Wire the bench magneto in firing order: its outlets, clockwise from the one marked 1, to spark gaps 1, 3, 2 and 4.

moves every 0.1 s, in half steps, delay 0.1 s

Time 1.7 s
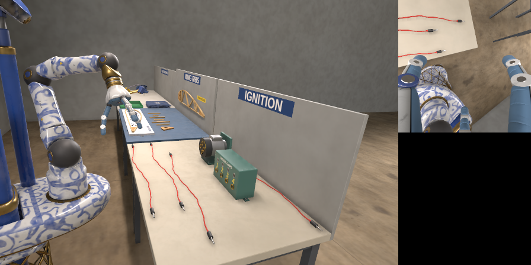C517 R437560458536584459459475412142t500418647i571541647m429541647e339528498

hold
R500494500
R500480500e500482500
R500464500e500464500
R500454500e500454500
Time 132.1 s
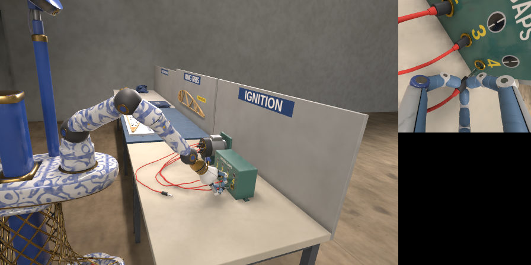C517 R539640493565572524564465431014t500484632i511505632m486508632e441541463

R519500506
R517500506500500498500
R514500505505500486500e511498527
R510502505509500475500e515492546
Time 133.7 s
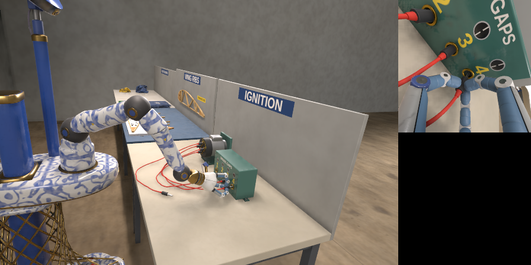C517 R545639495586539531548454425010t500485632i507504629m487509632e447548469

R500514498511500469500t500498500i508505504m498499500
R500518498511500469500t500498500i508504503m497500500
R498514498508500483500t500498501
hold
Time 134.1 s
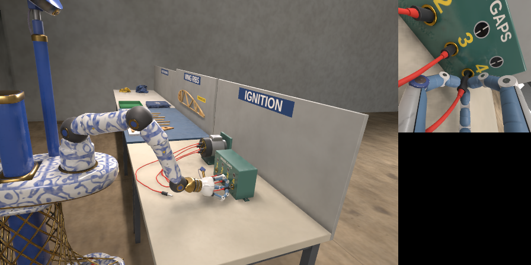C517 R545642495592519534539451422018t500483632i514508632m485509632e450560465

R498500500500500498500
hold
hold
hold
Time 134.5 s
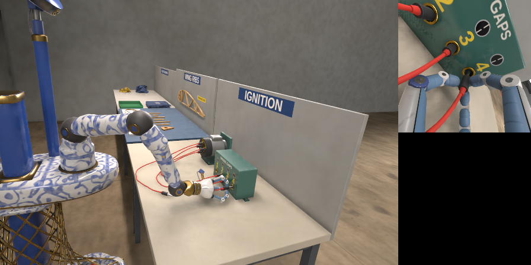C517 R545642495592517534538451422021t500481633i516509632m484509632e450560465

Rt500503500i498499500m502499500
Rt500506500i496498500m504498500
Ri496498500
Rt500499500i500501500m504497500
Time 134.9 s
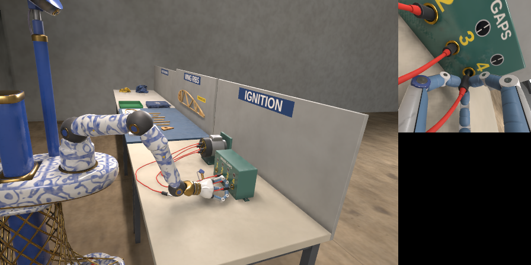C517 R545642495592517534538451422015t500485633i514509633m487508632e450560465

Ri500500499m504497500
Rt500498499m504497500
Rt500502499i499499499m501500499
Rt500510494i489493493m509495492
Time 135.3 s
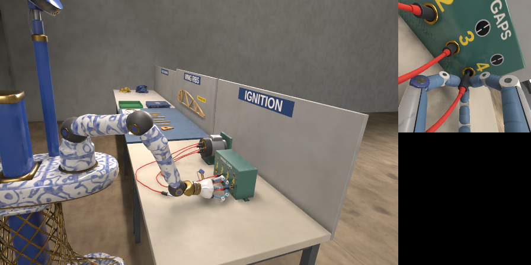C517 R545642495592517534538451422014t500483633i514509632m490505633e450560465

Rt500514491i484490488m514492487
Rt500515490i481488485m517490485
R500502500t500517488i478487481m519489482
Rt500519486i475485477m521487479
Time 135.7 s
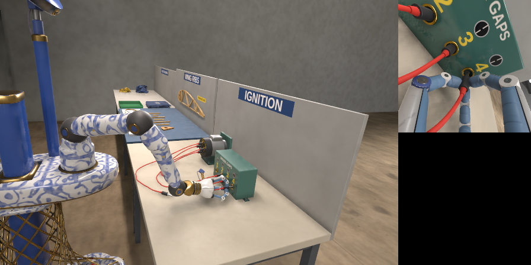C517 R545641495592517534538451422011t500486632i514509632m492505631e450560465

Rt500521484i473484473m523486475
Rt500522481i470483469m525484471
Rt500523480i469482467m526484469
R502502500
hold
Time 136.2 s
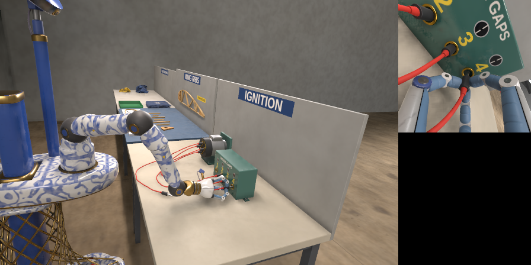C517 R545641495592517534538451422011t500487632i514509633m492506631e450560465

R504502502
R510500503
R515498506
R521498508
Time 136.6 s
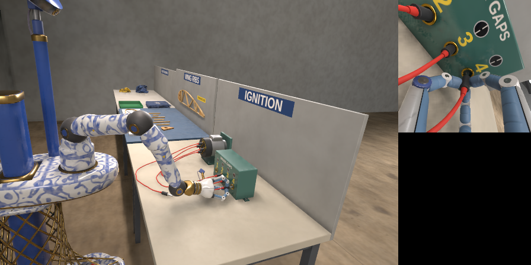C517 R546641495592517534538451422011t500487632i514509633m492506631e450560466

R523500508
R523500508
R527502511
R531500511
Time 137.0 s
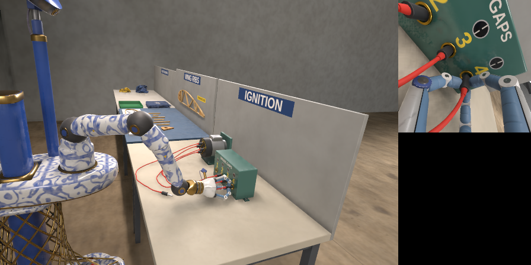C517 R548641496592517534538451422011t500486632i514509632m492506631e451562467

R525500511
R521500508
hold
R521500508
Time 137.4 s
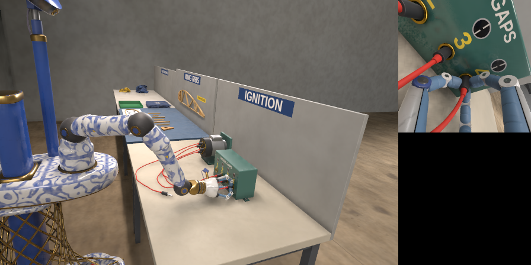C517 R550641496592517534538451422011t500486632i514509632m492506631e451563467

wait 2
R523500510
R525500511 B498500500
R531500513 B496500500
R533500514 B494500500
R537500514 B493500500
R541500516 B491500500
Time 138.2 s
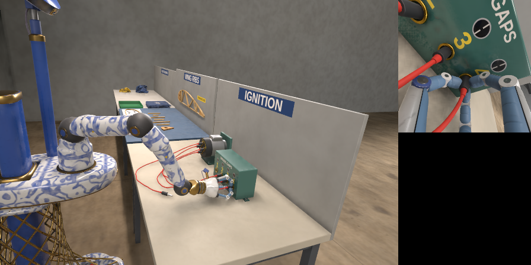C517 R550641496592517534538451422011t500486631i514509632m492506631e449564467

R543500517 B489500500
R546502519 B488500500
R548502519 B487500500
R550502519 B485500501
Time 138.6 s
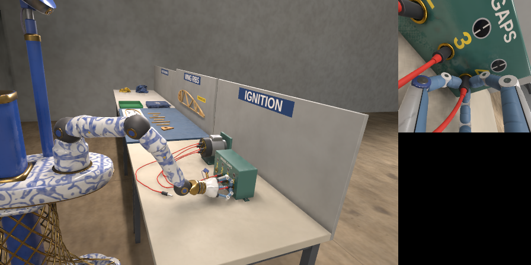C517 R550641496592517534538451422011t500486631i514509631m492506630e446566467

R550502519 B484500501
R550502521 B484500500
R550502521 B485500500
R550502521 B485500500
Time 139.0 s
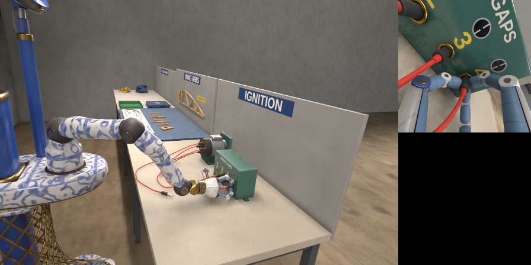C517 R550641496592517535538451422011t500486631i514509631m492506630e441570468

R550502521 B484500500
R550504519 B485500500
R546504519 B486500500
R546504519 B487500500
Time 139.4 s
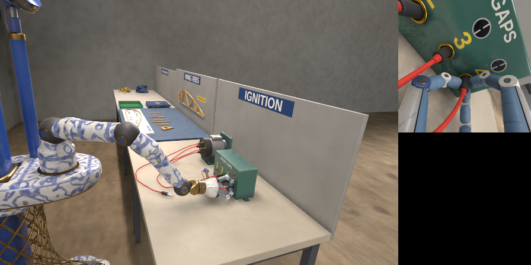C517 R550641496592516535538451422011t500486631i514509631m492506630e436575468

R542504519 B488500500
R540504516 B489500500
R537504516 B490500500
R533504514 B492500500
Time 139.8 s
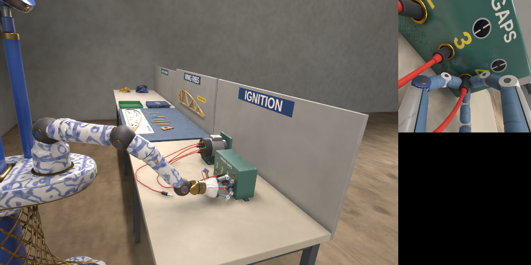C517 R550640497592516535538451422011t500486631i514509631m492506630e432579469

R529504513 B494500500
R525504511
B499500500
hold
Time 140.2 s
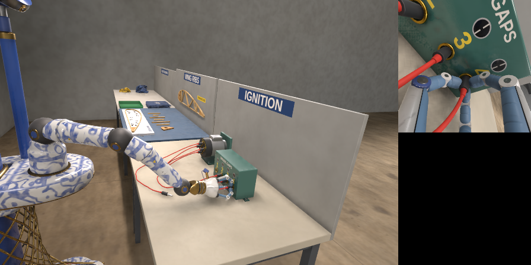C517 R550640497592516535538451421011t500486631i514509631m492506630e430580469

hold
R502504500500500500500t500524481i469482469
R498504500t500520485i473484475m522485476
R498504500t500507494i486492489m508494491
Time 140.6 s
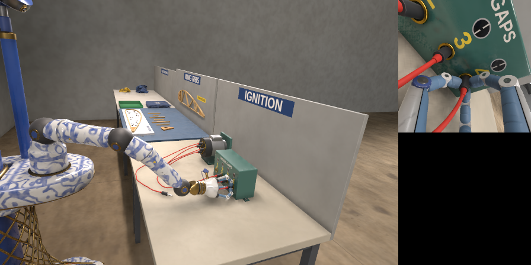C517 R550640496592515535538451421011t500486632i514509632m492506631e430579469

R494504497t500494500i501500499m492503500
R485500494t500491501i506503500m488505502
R469494489t500490501i507503500m486506502
R454482483497502506500t500492501m492504502
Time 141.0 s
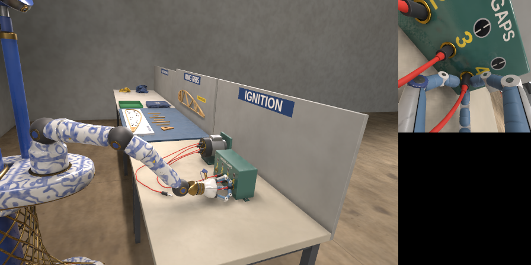C517 R547640495592516534538451421026t500478632i518511632m483510632e430575467

R444474480495504513500t500498500i502501500m497501500
R442464482491506523500t500501500
R445460486491510529500t500502500i499500500m501500500
R442466494490514533500
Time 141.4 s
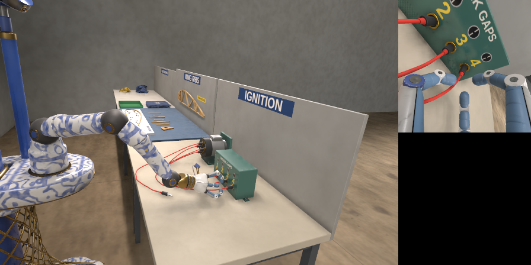C517 R534634491591531528541453422031t500476633i520512632m480511632e425554465

R440478500490516533500
R437486505490516533500
R435490507492518533500
R435494509492518533500
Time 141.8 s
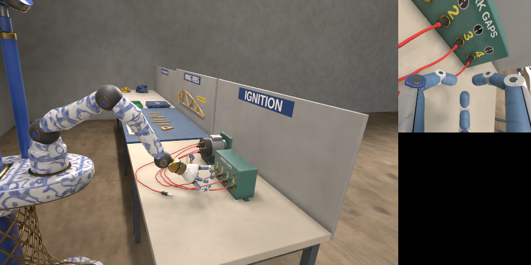C517 R520631491583553515541458419030t500477633i520511632m480512632e418535475

R435496509494518534500
R435498509494518536500
R432500511496520534500
R420500516497524526500
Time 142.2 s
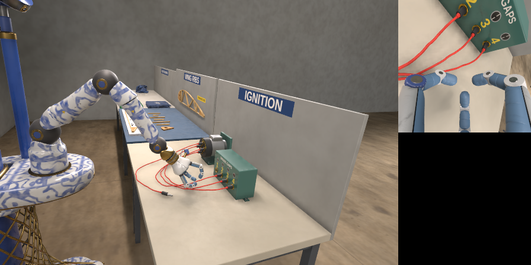C517 R505631493569572503539466415030t500477633i520511632m480512632e411525488

R406498516498526516500
R398496515497528508500
R396498513498528504500
R398496513498528502500
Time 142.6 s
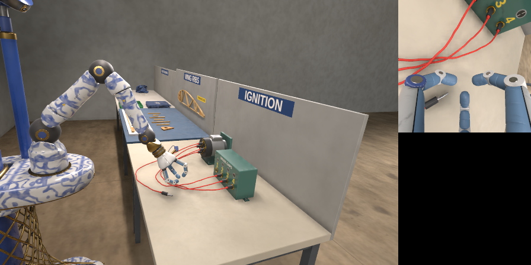C517 R484632496563577491525469408030t500477633i520511632m480512632e399517506

R398496513498530500500e427488599
R398498513496530500500e423496598
R402502514496526500500e427502585
R417518505498520500500
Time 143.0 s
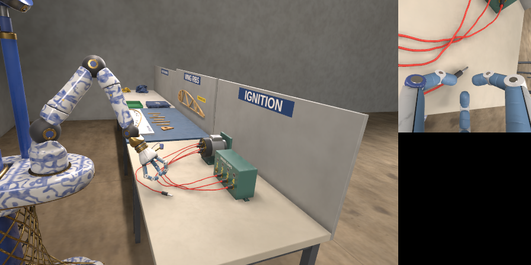C517 R461632499560577478506468405030t500477633i520511632m480512632e384515524

R438534495498514500500
R475540489500508502500
R509534489
R515522492
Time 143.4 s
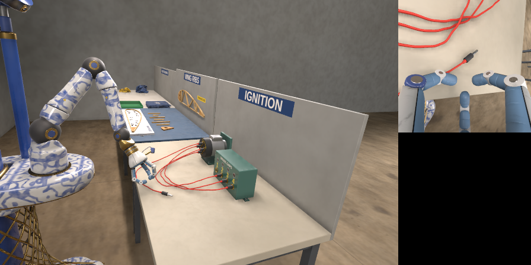C517 R455639497558577474499468405030t500477633i520511632m480512632e386518527

R506506499500500500500
hold
hold
R525512493
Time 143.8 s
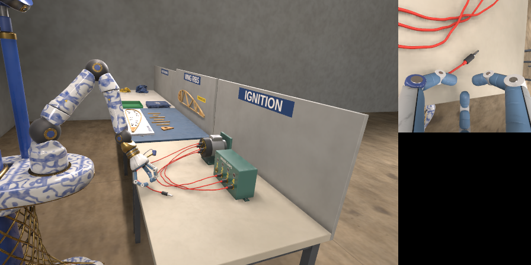C517 R456640497558577474499468405030t500477633i520511632m480512632e387519527

R552524487498500498500
R562530484498498498500
R558532484
R546528487500498498500
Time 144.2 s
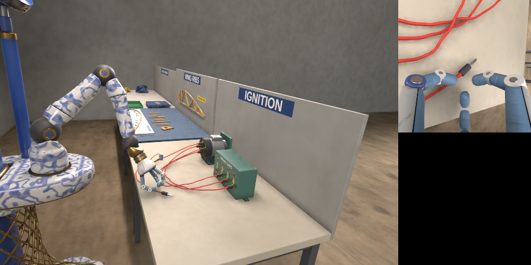C517 R468646494559576473499467406030t500477633i520511632m480512632e398526526

R535526492
R519518496
R508512499
hold
